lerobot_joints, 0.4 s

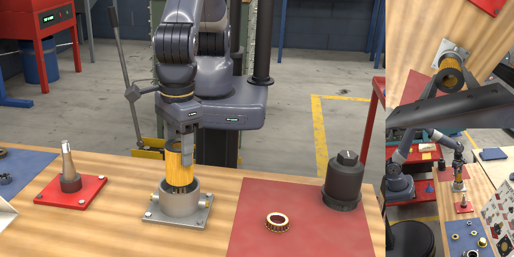R joints -2 41 81 1 58 50, 545 18 138, 0 1 -100, -75 -67 -1, 57. Torso joints 514. Base. Camera 1257 191 540, -89 -18 -43, -20 98 0
{"j1.pos": -1.8, "j2.pos": 40.6, "j3.pos": 81.0, "j4.pos": 0.7, "j5.pos": 58.3, "j6.pos": 49.7, "grip.pos": 52, "t1.pos": 514.4, "forward.pos": 0.0, "left.pos": 0.0, "turn_left.pos": 0.0}

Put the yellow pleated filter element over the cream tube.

{"j1.pos": -1.8, "j2.pos": 44.3, "j3.pos": 82.4, "j4.pos": 0.8, "j5.pos": 53.1, "j6.pos": 49.6, "grip.pos": 43, "t1.pos": 514.5, "forward.pos": 0.0, "left.pos": 0.2, "turn_left.pos": 0.0}
